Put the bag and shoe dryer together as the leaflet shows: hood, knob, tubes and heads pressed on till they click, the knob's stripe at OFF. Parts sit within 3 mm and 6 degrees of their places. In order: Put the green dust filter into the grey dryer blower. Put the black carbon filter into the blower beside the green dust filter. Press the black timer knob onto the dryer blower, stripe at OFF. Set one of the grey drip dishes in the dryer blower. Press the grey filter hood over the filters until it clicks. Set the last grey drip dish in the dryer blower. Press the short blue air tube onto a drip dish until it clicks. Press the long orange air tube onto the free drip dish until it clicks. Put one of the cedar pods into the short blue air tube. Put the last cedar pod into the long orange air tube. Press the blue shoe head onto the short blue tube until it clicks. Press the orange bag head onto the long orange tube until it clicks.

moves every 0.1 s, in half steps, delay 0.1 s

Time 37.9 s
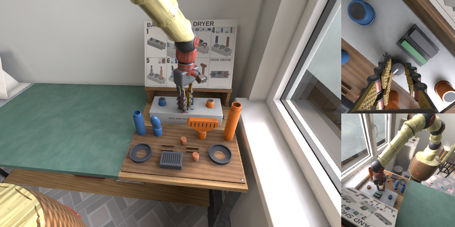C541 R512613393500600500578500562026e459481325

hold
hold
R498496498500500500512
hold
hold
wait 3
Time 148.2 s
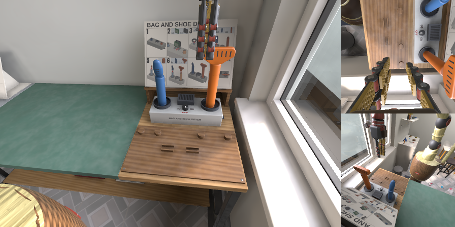C541 R522540362501600500512500599032e447445292

R496496497
hold
hold
hold
hold
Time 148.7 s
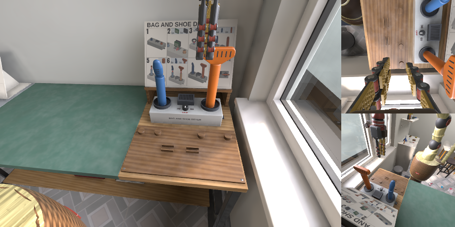C541 R522540362501600500512500599032e446445292

hold
hold
hold
hold
hold
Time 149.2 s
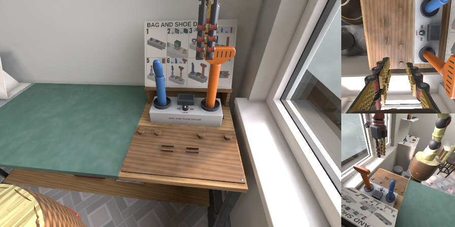C541 R522540362501600500512500599032e447445292

done
